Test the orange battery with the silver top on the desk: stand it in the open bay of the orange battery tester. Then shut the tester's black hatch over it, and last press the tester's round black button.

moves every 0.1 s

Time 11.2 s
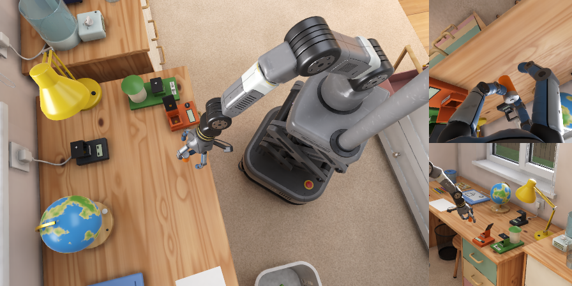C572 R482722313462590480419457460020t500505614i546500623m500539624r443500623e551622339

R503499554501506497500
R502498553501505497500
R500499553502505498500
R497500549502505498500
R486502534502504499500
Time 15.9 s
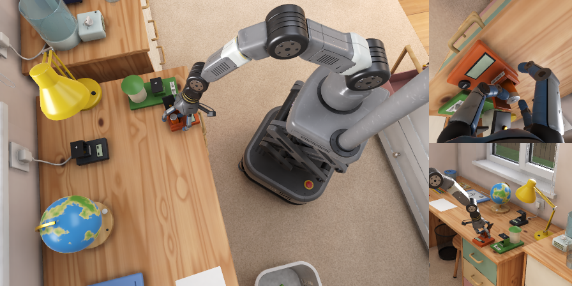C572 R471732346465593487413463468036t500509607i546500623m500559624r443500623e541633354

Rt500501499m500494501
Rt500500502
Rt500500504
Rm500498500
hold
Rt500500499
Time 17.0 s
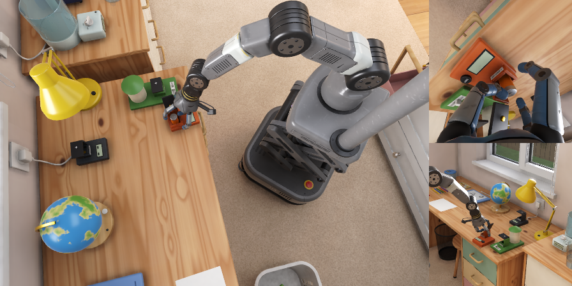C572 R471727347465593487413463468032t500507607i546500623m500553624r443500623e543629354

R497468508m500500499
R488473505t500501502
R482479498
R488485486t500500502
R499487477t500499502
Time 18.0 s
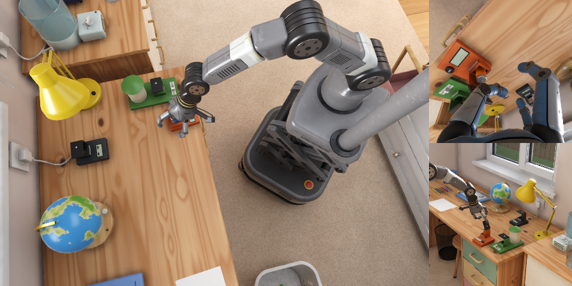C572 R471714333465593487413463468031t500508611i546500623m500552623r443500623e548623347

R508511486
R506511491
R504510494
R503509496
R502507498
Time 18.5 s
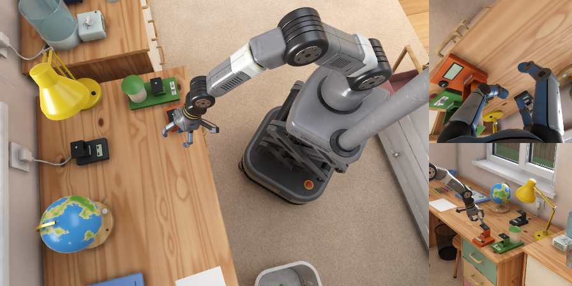C572 R473720327465593487413463468030t500509609i546500623m500552623r443500623e547625344

Rt500500501
R501500500
hold
Rt500499501
R502497502t500486508i494500500m500495500r506500500
R505490510t500472513i488500500m500489500r512500500
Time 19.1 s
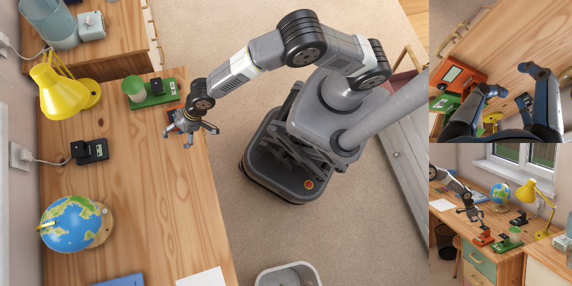C572 R473721327465593487413463468032t500506612i545500623m500552623r444500623e547626344

R507484520500501500500i488500500m500488500r512500500
R505486535i488500500m500488500r512500500
R502493548i488500500m500488500r512500500
R500499554i487500500m500488500r512500500
R499503551500501500500i488500500m500487500r512500500
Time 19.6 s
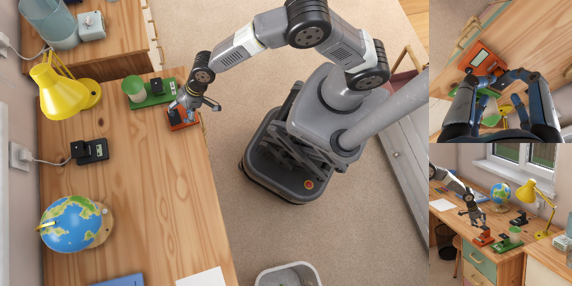C572 R475716347465593487413463469039t500481623i527500624m500534624r462500623e549621354

R496516538i494500500m500487500r512500500
R493529523i495500500m500489500r512500500
R494530511m500494500r512500500
R497521503t500502499i495500498m500496498r503500499
R500510500t500500499i499500500m500498500r505500500
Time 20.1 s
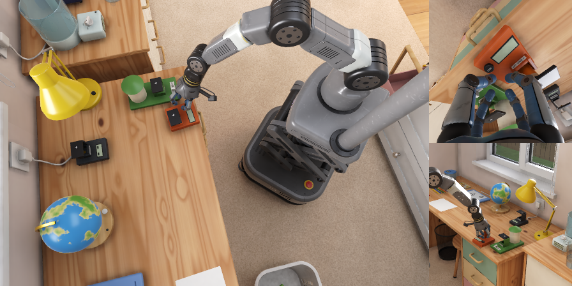C572 R472729359465593487412463469026t500481623i519500623m500521623r478500623e543630360

Rt500499500
hold
Rm500499500
R501499500
R501503500
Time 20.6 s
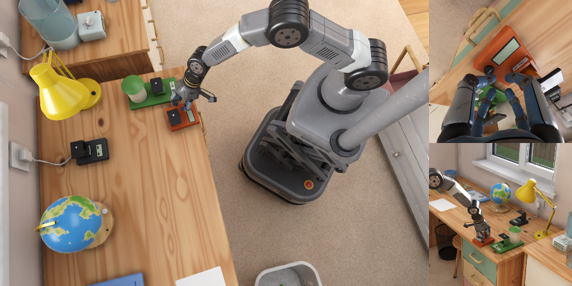C572 R471730359465593488412463469025t500480623i519500624m500519623r481500623e543631360

R501507499
R501508499
R501506500
R501504500
R501503500
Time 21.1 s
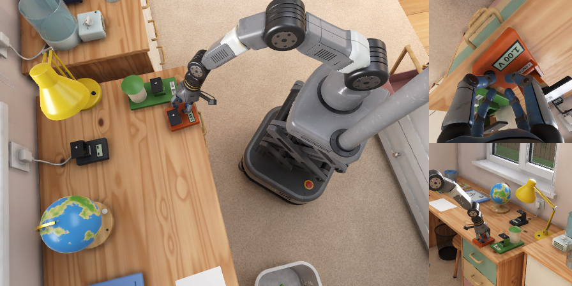C572 R471734358465593488412463469025t500481623i519500624m500519623r481500623e541633360

hold
R501499500t500500501
R501495500t500499501
R501489500
R501484501
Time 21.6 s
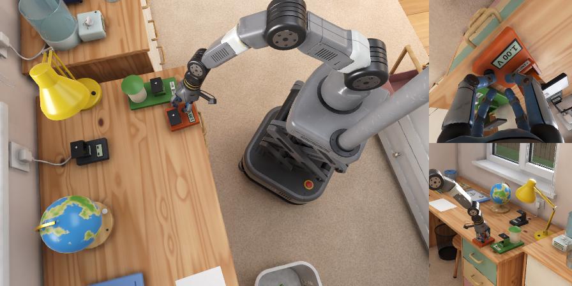C572 R471731358465593488412463469025t500481623i519500624m500519623r481500623e542632360

R501482501
R501488500
R501494500
hold
hold
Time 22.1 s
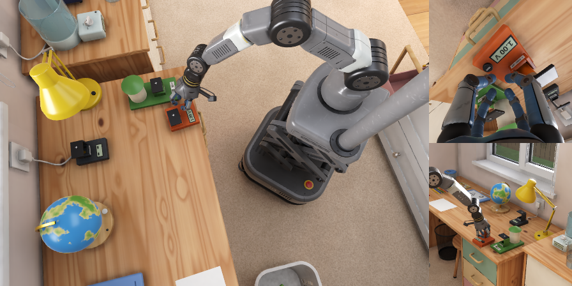C572 R471727358465593488412463469025t500481623i519500624m500519623r481500623e543630360

R505488500t500495500i505500500m500505500r495500500
R509475500t500483500i517500500m500517500r483500500
R516466500i517500500r483500500
R521463500
R525467499i506500499
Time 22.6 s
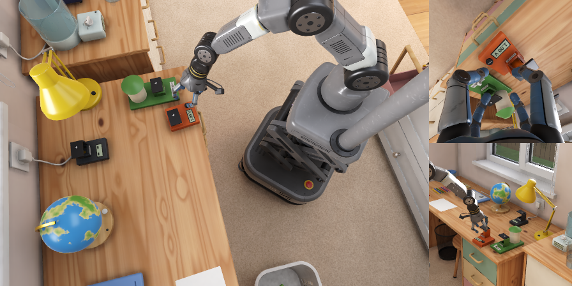C572 R478713358465593488412462470057t500464624i535500624m500535624r465500623e551619360

R526475499
R522482499t500499500
R515488500
R508493500
hold
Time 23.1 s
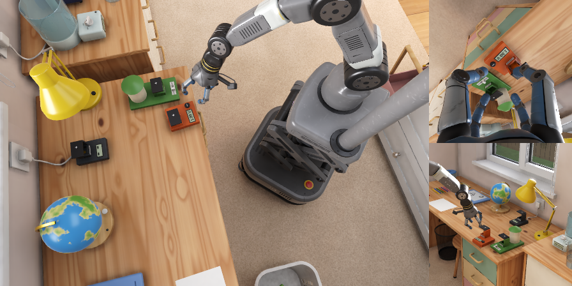C572 R486706358465593488412463470059t500463623i536500623m500536624r463500623e560611359

hold
hold
hold
hold
hold
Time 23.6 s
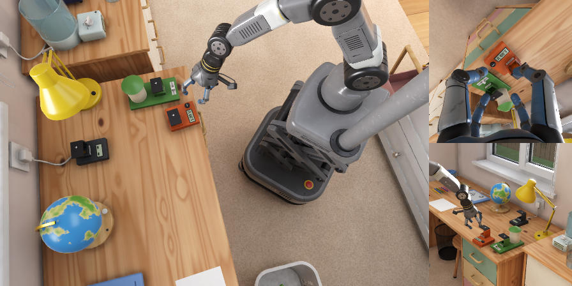C572 R486706358465593488412463470059t500463623i536500623m500536624r463500623e560611359

hold
hold
hold
hold
hold
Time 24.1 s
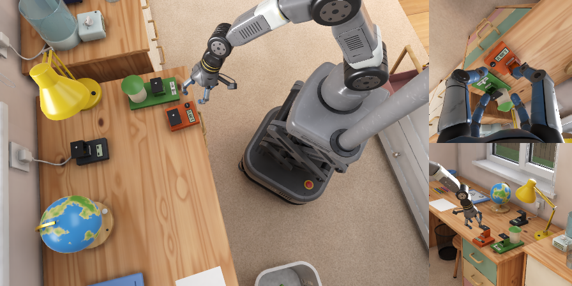C572 R486706358465593488412463470059t500463623i536500623m500536624r463500623e560611359

done
